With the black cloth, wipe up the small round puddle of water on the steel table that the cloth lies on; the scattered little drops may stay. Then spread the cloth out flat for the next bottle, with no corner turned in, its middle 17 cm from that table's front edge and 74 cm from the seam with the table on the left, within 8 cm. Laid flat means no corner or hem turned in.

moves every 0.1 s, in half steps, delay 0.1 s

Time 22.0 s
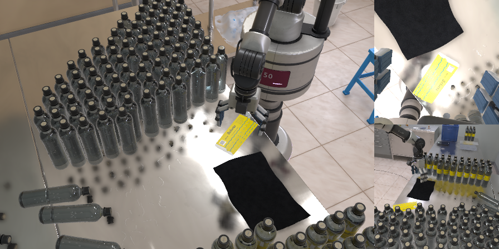C549 R542727449500600500405500532120e571625515

done
